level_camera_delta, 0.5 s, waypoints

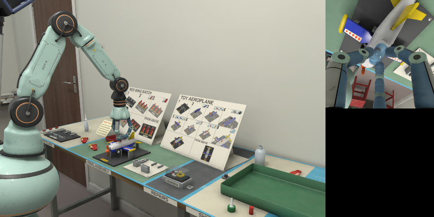R -210 417 1327, -1 100 1, 76 1 -65, 25, tips 0 -20 147, 18 10 146, -18 10 146. Base. Camera 518, 0 21 98, 100 2 0

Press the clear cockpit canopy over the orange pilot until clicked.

R500512500500500500485t500513495i489490494m512489493 B500500500
